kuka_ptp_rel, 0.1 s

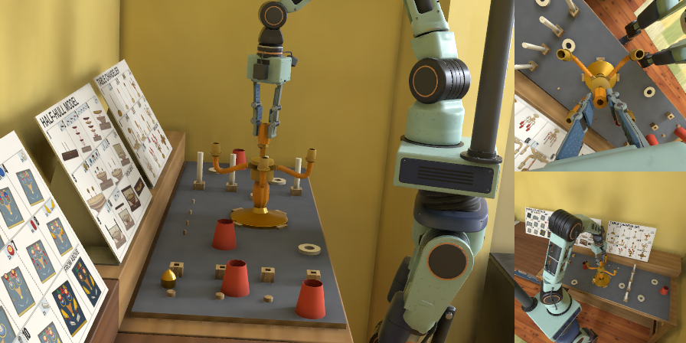R joints 36 21 45 117 -20 49 -55, 440 13 1055, 0 0 -100, -97 25 0, 29. Torso joints 439. Base. Camera 8 1759 1418, 24 -94 -26, -96 -26 6

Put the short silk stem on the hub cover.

PTP_REL {A1 -0.32, A2 0.43, A3 -0.33, A4 0.20, A5 -0.44, A6 -0.51, A7 0.35}
GRIP(22.0)
